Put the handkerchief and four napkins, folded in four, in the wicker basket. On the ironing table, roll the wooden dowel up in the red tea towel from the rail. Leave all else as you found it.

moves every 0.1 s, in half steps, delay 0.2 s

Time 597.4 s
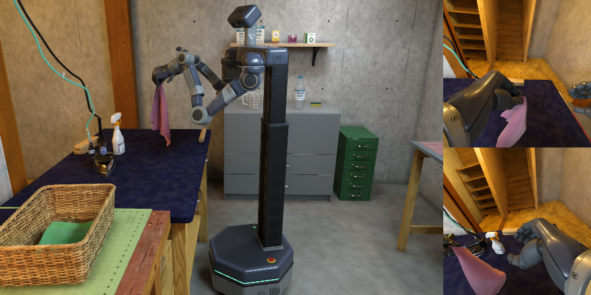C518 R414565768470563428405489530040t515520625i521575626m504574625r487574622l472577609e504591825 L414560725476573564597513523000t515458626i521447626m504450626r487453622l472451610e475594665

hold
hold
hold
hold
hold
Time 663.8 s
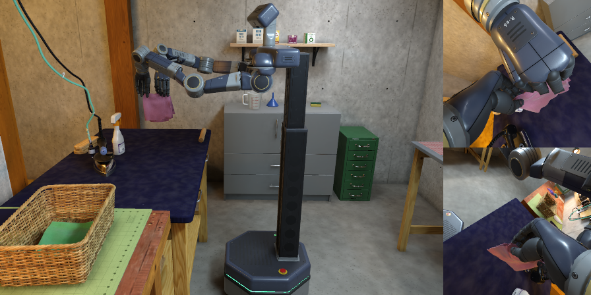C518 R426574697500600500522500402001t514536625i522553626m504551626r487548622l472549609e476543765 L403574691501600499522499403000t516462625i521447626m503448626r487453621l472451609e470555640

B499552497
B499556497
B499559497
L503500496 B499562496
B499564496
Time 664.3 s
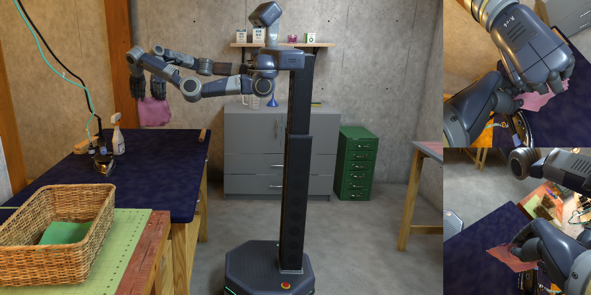C518 R426574669500600500521500402001t514536625i522553626m504551626r487548622l472549609e477543736 L402574663501600499521499402000t516462625i521447626m503448626r487453621l472451609e468555611

B498566496
B498567497
B499568496
B499568496
B499567496
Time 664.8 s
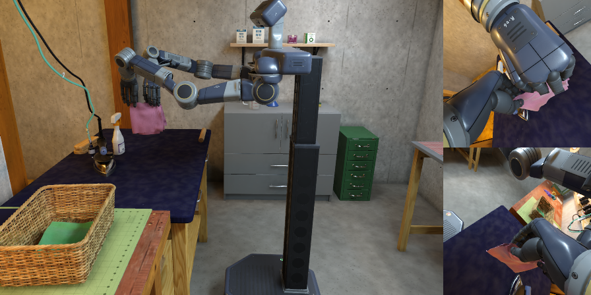C518 R425573633500600500520500402001t514536625i522553626m504551626r487548622l472549609e477543700 L401573628500600499520499402000t516462625i521447626m503448626r487453621l472451609e466555575

B499565497
B499563497
B499560496
B499558496
B499554497
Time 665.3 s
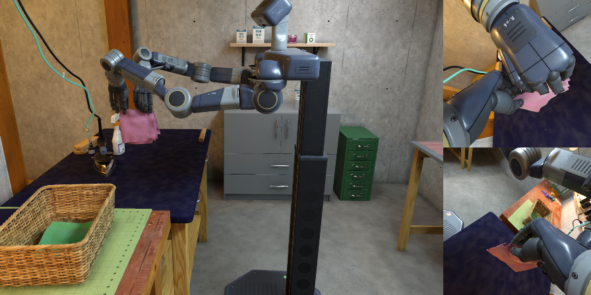C518 R423574599500600500518500402001t514536625i522553626m504551626r487548622l472549609e476543665 L399574594500600499518499402000t516462625i521447626m503448626r487453621l472451609e464555541

B499550498
B499546498
B499541497
B499535497
B499530498
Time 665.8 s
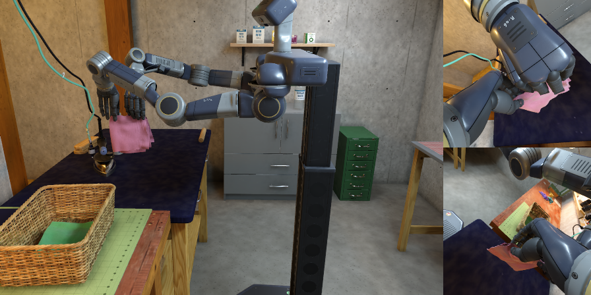C518 R422574573500600500517500401001t514536625i522553626m504551626r487548622l472549609e475543639 L398574568501600499517499402000t516462625i521447626m503448626r487453621l472451609e462555514

B499524499
B500518499
B500512500
B500506500
B500504499
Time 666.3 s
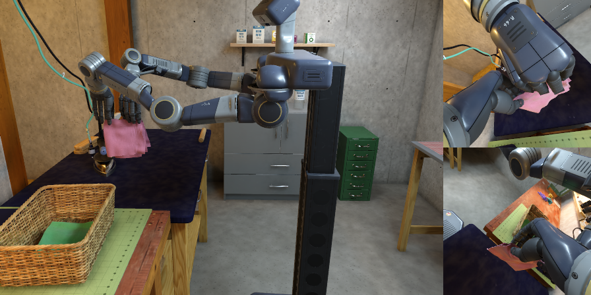C518 R421574561500600500517500401001t514536625i522553626m504551626r487548622l472549609e475543627 L397574557500600499517499401000t516462625i521447626m503448626r487453621l472451609e461555503

B502510497
B504521495
B506532494
B507540492
B509547491
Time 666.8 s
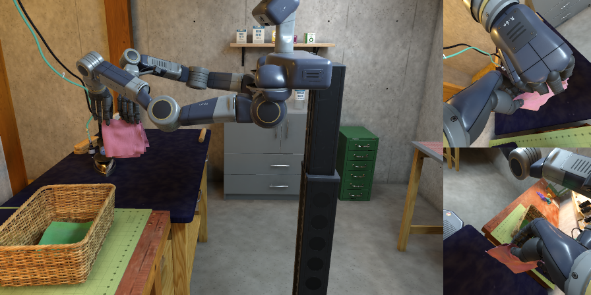C518 R419573557500600499515499401001t514536625i522553626m504551626r487548622l472549609e473543619 L395573553500600498515498401000t516462625i521447626m503448626r487453621l472451609e458555495

B510553489
B511558488
B512561487
B512562487
B512561488
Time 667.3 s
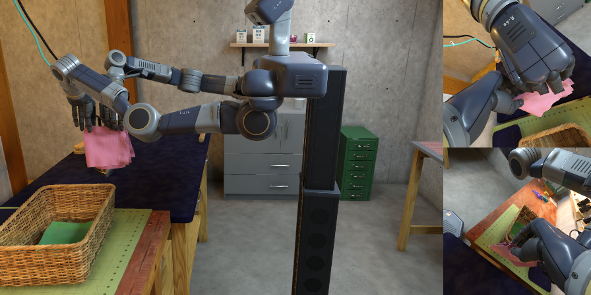C518 R410573532500600500511500401001t514536625i522553626m504551626r487548622l472549609e468543594 L386574529500600499511499401000t516462625i521447626m503448626r487453621l472451609e447555470

B512559488
B511556488
B510551489
B508544491
B507537493
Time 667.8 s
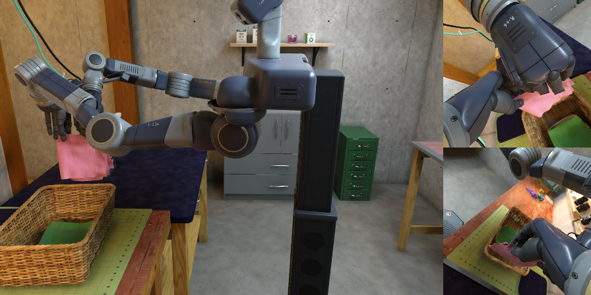C518 R400574506500600500506500400001t514536625i522553626m504551626r487548622l472549609e460543567 L375574505500600499507499400000t516462625i521447626m503448626r487453621l472451609e433555444

B505528494
B503519496
B501509498
hold
hold
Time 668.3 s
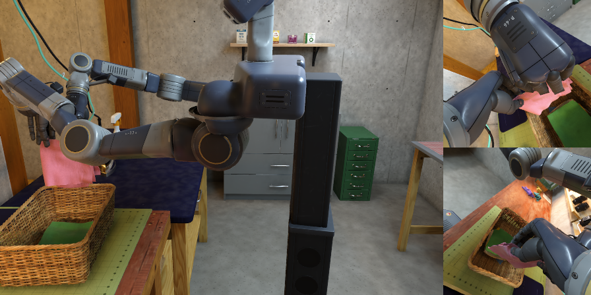C518 R395574496500600500504500400001t514536625i522553626m504551626r487548622l472549609e457543555 L371574494500600499505499400000t515462625i521447626m503448626r487453621l472451609e428555433

hold
hold
hold
hold
hold
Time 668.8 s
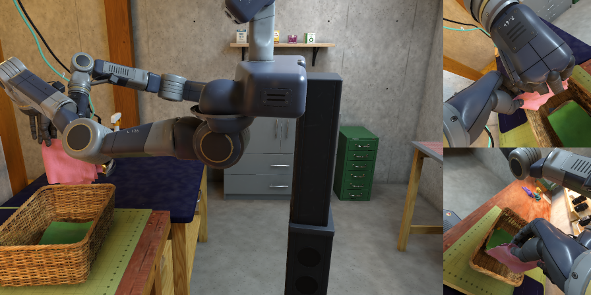C518 R396574497500600500504500400001t514536625i522553626m504551626r487548622l472549609e457543555 L371574496500600499505499400000t515462625i521447626m503448626r487453621l472451609e428555433

hold
hold
hold
hold
hold
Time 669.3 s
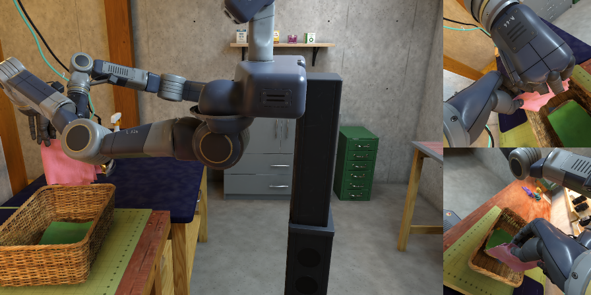C518 R396574497500600500504500400001t514536625i522553626m504551626r487548622l472549609e457543555 L371574496500600499505499400000t515462625i521447626m503448626r487453621l472451609e428555433

hold
hold
hold
hold
hold
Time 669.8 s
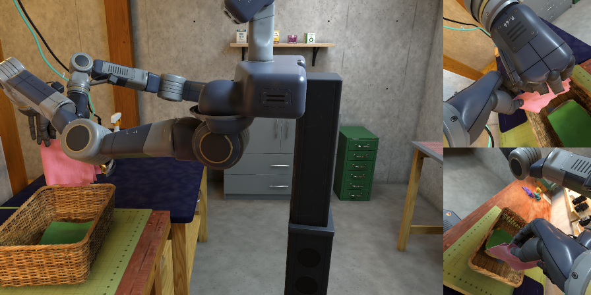C518 R396574497500600500504500400001t514536625i522553626m504551626r487548622l472549609e457543555 L371574495500600499505499400000t515462625i521447626m503448626r487453621l472451609e428555433

R506522495 L506522495
R509546491 L509546491
R508554489 L510554488
R507550488 L508548489
R508546489 L507546488
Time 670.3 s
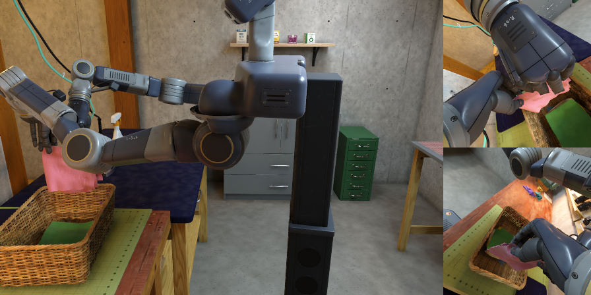C518 R396580495500600500504500400001t514536625i522553626m504551626r487548622l472549609e457546556 L372580494500600499505499400000t515462625i521447626m503448626r487453621l472451609e428560432

R510542488500498500500e499516498 L509544487
R507542488 L509542487
R506540486 L506540486
R506538486 L504538485
R505536487501500502500 L504536485
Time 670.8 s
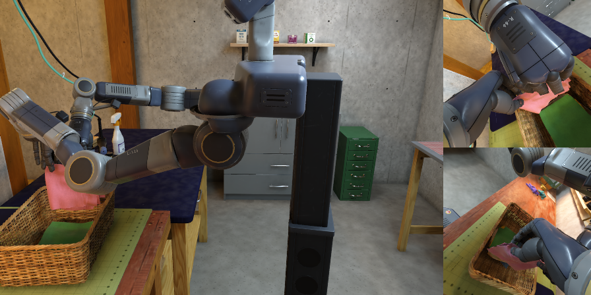C518 R398594492500600500505500400001t514536625i522553626m504551626r487548622l472549609e458554557 L373594491500600499505499400000t515462625i521447626m503448626r487453621l472451609e430572427

R505534487 L506534486
R505530484 L505530484
R505528482 L505528482
R504528480 L505528482
R503528479 L503528479501498502500
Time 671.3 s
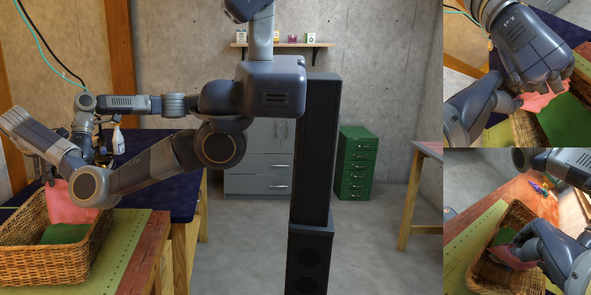C518 R398604488500600501505501400001t514536625i522553626m504551626r487548622l472549609e457560555 L374604486500600499505499400000t515462625i521447626m503448626r487453621l472451609e433579423

R503528479503500501500e491504482 L504528476
R506530475 L505528473502500499500
R505528473503500501500 L504528471
R504528471 L504530471503500501500
R505528469503500501500 L503530470503500501500
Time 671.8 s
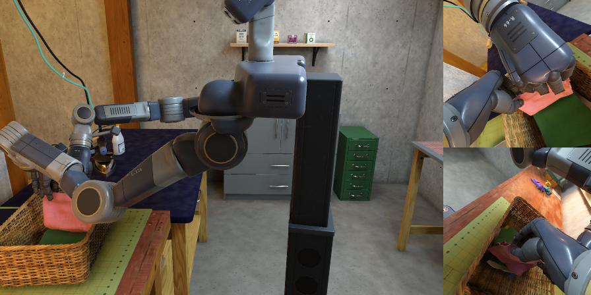C518 R398612482500600502505502400001t514536625i522553626m504551626r487548622l472549609e456562552 L374611480500600500505500400000t516462625i521447626m503448626r487453621l472451609e435584420

R505528469 L505528469503500501500
R505528469503500501500 L505526469503500501500e509514478
R504526471 L506526471503500501500
R505524473503500501500 L504524471504500498500
R505524473504500500500 L505524473
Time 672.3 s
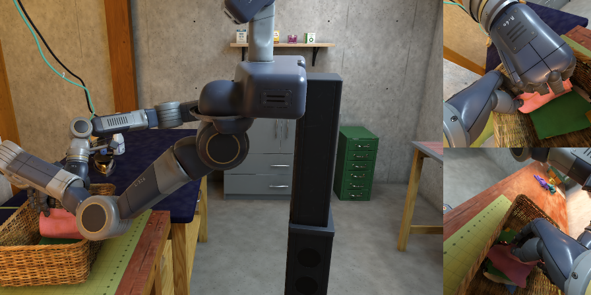C518 R399621472499600505505505400001t514536625i522553626m504551626r487548622l472549609e454566544 L374621471499600503505503400000t515462625i521447626m503448626r487453621l472451609e440591413

R504524476 L506522475503500501500
R506522475e495502476 L504522476
R506520475503500501500 L504520476503500501500
R504520476 L504522476
R504520476503500501500 L504520476503500501500
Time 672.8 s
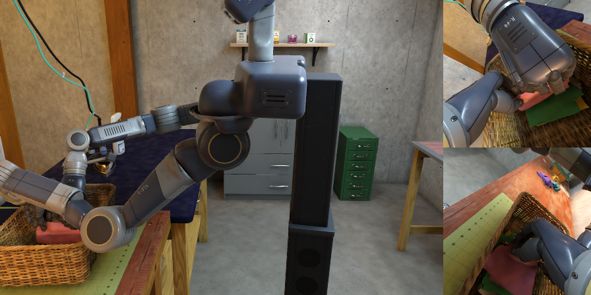C518 R399627465500600508505508400001t514536625i522553626m504551626r487548622l472549609e453567537 L375627464500600506505506400000t515462625i521447626m503448626r487453621l472451609e443595409

R504518476 L504518476
R505518478503500501500 L505518478502500499500
R505518478503500501500 L505518478502500499500
R504516480 L505516479503500501500
R505508488 L503508487
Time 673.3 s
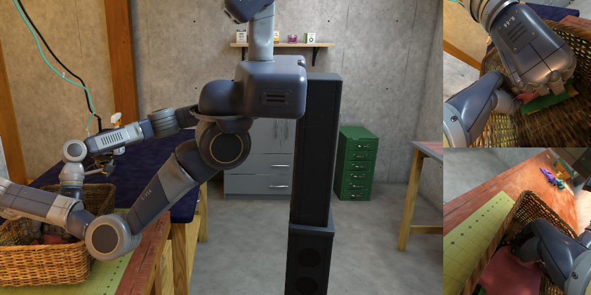C518 R399633458499599510505511401001t514536625i522553626m504551626r487548622l472549609e452569529 L375633457500600508505508400000t515462625i521447626m503448626r487453621l472451609e446598407

hold
hold
R502498504 L504498503
hold
hold
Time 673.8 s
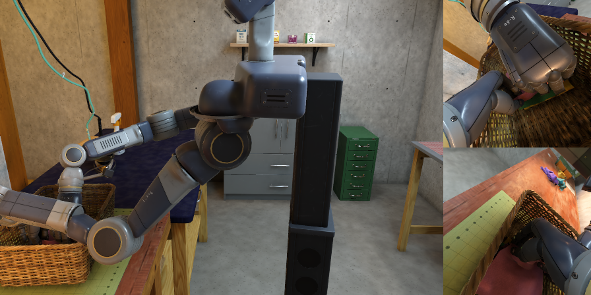C518 R400635457499599511505511401001t514536625i522553626m504551626r487548622l472549609e452570528 L375634455499600509505509401000t515462625i521447626m503448626r487453621l472451609e446598406

hold
hold
R504496503502500499500 L502498504
hold
hold
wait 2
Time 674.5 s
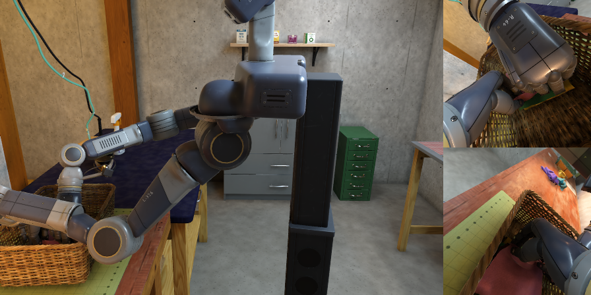C518 R400634457500599511506511401001t514536625i522553626m504551626r487548622l472549609e452569527 L375635456499600509505509401000t515462625i521447626m504448626r487453621l472451609e446598406

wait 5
Ri498491497 Lm501505498
Rt502513496i499494498m501497499r500502500l500503500 Lt501488496i499506498m501502499r500497501l499497501
Rt501502498i499503499m500506499r500509500l499508501 Lt500499498i500497499m500494499r500490501l498490501
Rt501492500i500512500m500514500r499521502l499518501 Lt500509500i500488500m500487500r500479502l499483501
Rt501489500i500514500m500515500r500514500l500515500 Lt500512500i500486500m500486500r500485500l500482500
Rt500489500i500512500m500511500r501509499 Lt500512501i500488500m500489500r500491499l501489499
Rt500495500r501503498l501506499 Lt500506500i500495500m500495500r500496499l501494499
Ri500502500m500501500
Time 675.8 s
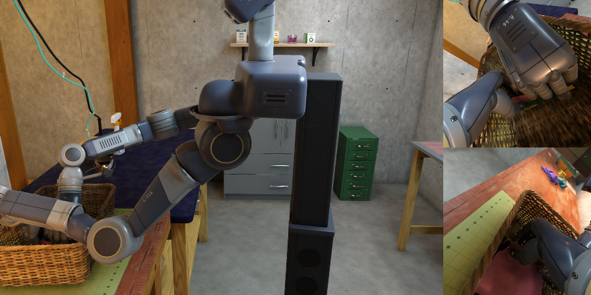C518 R400634457500599511506511401021t515529624i521564626m504565626r487565623l471565610e452569527 L375635456499600509505509401020t515471624i521435626m504435626r487436623l471433610e446598406

Rr500502500
R504498498498500501500 L504496498
R504496494496500500500t500499500r500501500l500501500 L504496494496500500500r500499500
R504496489494500501500m500501500 L504496489493500499500
R505496487494500501500r500501500 L505494487493500499500i500499500l500499500
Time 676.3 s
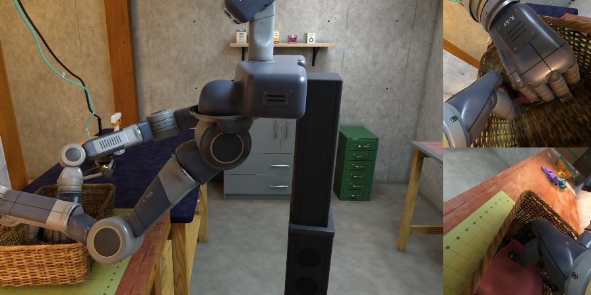C518 R400634456500600510505510401027t515526624i521568625m504567625r488568622l472570609e452570527 L375634455499600507505507400027t516474624i521433625m504432626r487432622l472430609e446598406

R505494487494500501500 L505492487494500501500
R504492489493500499500t500499500i500501500m500501500r500501500l500501500 L504492489494500501500t499501500i500498500m500499500r500499500
R504488496r500501500 L502488495i500499500l500499500
R503484501496500500500t500499500i500502500m500501500r500502500l500502500 L503482501497500499500t500502500i500499500m500498500r500498500
R502476504t500499500m500501500 L504476503496500500500i500499500l500499500
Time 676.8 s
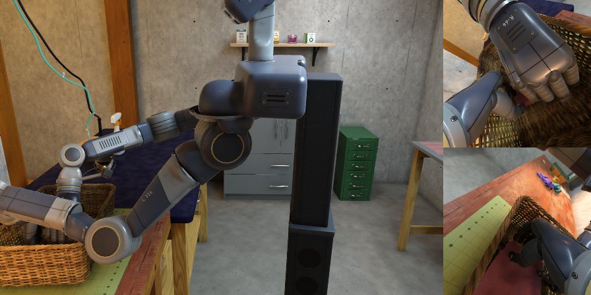C518 R400632452500600504506504400029t515525624i521568625m504569626r488569622l472571609e452570527 L375633451500600502505502400029t515475624i521431626m504432626r487431622l472429609e446597404

R504470504496500500500t500499500m500501500 L503472505l500499500
R503466505t500498500i500501500m500502500r500501500l500501500 L503466505497500499500t500501500i500499500m500499500r500499499l500498500
R503464505498500501500i500501500e495480509 L503462505497500499500t500501500i500499500m500499500r500499499
R504460507498500501500t500498500i500502500r500502500l500502500 L503460505t500502500i500498500m500498500r500498500l500498500
R503458510m500501500 L504458509
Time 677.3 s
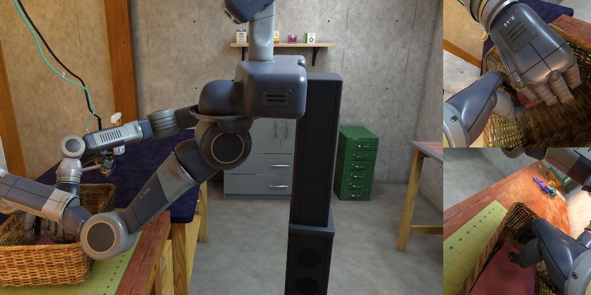C518 R400624453500600501506501400033t515523624i521570626m504571626r488571622l472573609e452567530 L375624452500600499505499400032t515476624i521430626m504430626r487429621l472427609e443594404

R503454510t500498500i500502500m500501500r500502500l500502500 L504454512t500502500i500498500m500498500r500498500l500498500
R503448514m500501500 L503448514
R502444517t500498500m500502500r500501500l500502500 L502444517t500502500i500499500m500498500r500498500
R503440519i500501500r500501500e497470513 L503440519i500499500l500499500
R503436521t500498500i500502500m500502500r500502500e499466516 L502436521t500502500i500498500l500498500
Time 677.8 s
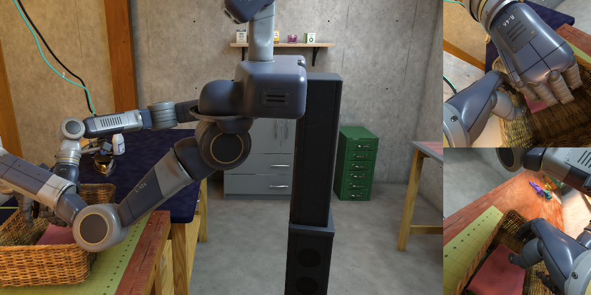C518 R400611456499600501506501400037t515521624i521573626m504572626r487573622l472575609e451562534 L375611455500600499505499400036t515479624i521427626m504427626r487427621l472425609e439589406

R503434523e496466511 L503434523
R503452516e498478505 L503452516i500499500l500499500
R502480508e501490502 L504480507
hold
hold
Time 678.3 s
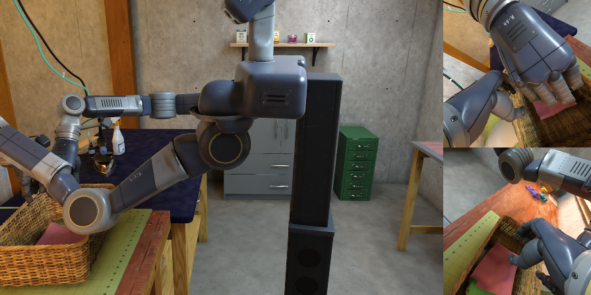C518 R399598460499600500506501400040t514519624i521575626m504574626r487575622l472576609e451555538 L375598459500600499505499400040t515480624i521426626m504426626r487426622l472423609e435583408

hold
hold
R512482512498508496500 L503480492501496497500
R519466524497514495500 L504460485503490496500e492480488
R519460531496516496500 L505454482504488496500
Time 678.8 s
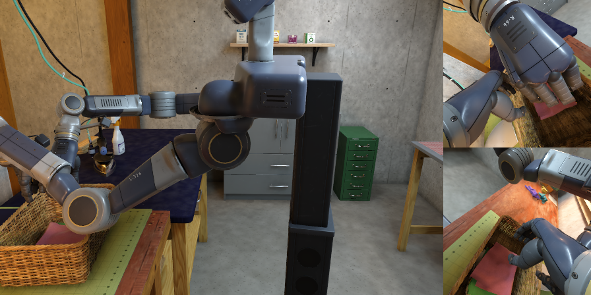C518 R400597461501600500503500400040t514519624i521575626m504574626r487575622l472576609e451554539 L375597458501600499507499400040t515480624i521426626m504426626r487426622l472423609e435582408

R519464531495516494500 L506460481504490496500
R517472534496516493500 L506470481504490496500
R515482535497518495500 L506480481505488493500
R512490539494524496500 L508488480506484495500
R514496542492530497500e528506557 L508496480507480496500
